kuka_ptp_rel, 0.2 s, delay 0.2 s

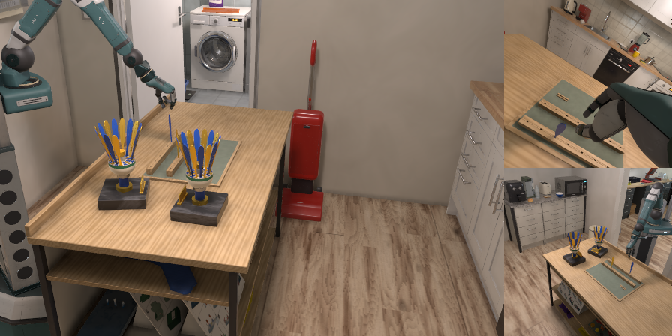R joints 35 30 116 -4 21, 529 -291 211, 16 16 -97, 62 -78 -3, 9, tips 15 30 124, 15 64 126, 6 44 74. Torso joints 730. Base. Camera -400 -1989 882, 57 69 -45, 78 -62 3

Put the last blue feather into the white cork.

PTP_REL {A1 -0.32, A2 0.93, A3 -0.35, A4 -0.39, A5 -0.07}
